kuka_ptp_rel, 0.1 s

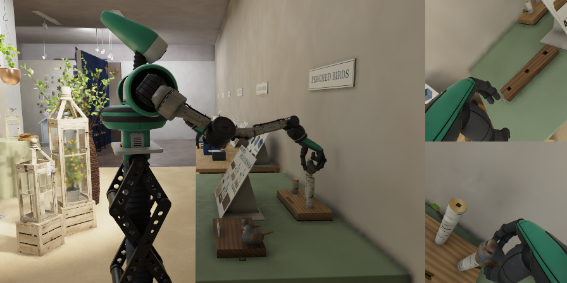R joints 51 21 -27 56 17 -65 29, 676 -298 1019, 1 0 -100, 95 -30 1, 40, tips 15 20 124, 24 75 126, 6 73 125, -10 43 56, -22 41 51. L joints 17 77 -27 79 106 -49 -47, 460 498 1007, 0 0 -100, -87 48 0, 54, tips 15 -12 124, 24 -81 125, 6 -81 125, -10 -40 66, -22 -39 59. Torso joints 418. Base. Camera -196 -1390 1309, 35 93 -13, 93 -36 0

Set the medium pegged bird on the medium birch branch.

R: PTP_REL {A1 -0.35, A2 0.10, A3 0.04, A4 0.28, A5 -0.12, A6 0.40, A7 0.23}
R: GRIP(24.4)
L: GRIP(54.0)
